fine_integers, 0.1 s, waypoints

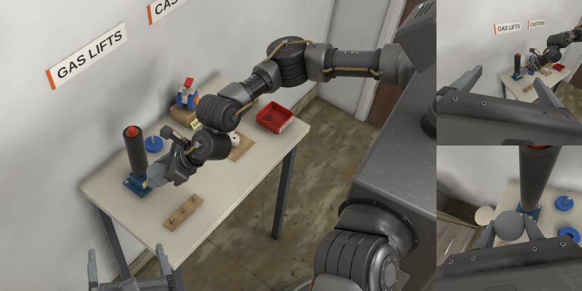R 611 115 141, 65 29 -70, 41 -91 0, 55. L 426 400 368, 75 -64 -20, -67 -70 -26, 110. Camera 64 642 1179, 35 -52 -78, -84 -55 -1
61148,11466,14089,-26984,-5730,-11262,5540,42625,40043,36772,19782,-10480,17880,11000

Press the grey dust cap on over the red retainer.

61688,11317,22284,-26981,-5778,-11270,4570,42611,40024,36790,19790,-10482,17878,11000
